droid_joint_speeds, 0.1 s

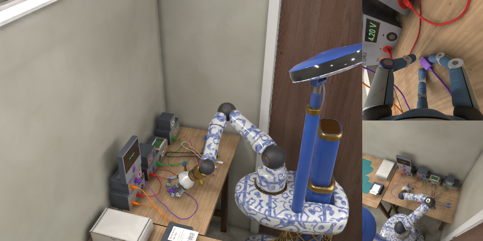R joints 47 70 72 136 41 -70 108, 549 75 860, 74 -1 -67, -67 2 -74, 32, tips 0 -24 147, 21 11 146, -21 11 146. Torso joints 508. Base. Camera 140 1453 2189, 20 -82 -54, -98 -21 -4

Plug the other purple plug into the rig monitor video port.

[-0.01, 0.02, -0.03, 0.00, -0.04, -0.01, 0.01, 0.83, 0.000, 0.012, 0.000, -0.010, -0.006, 0.000, 0.000, 0.000, 0.000, 0.000, 0.000, 0.000, 0.00]
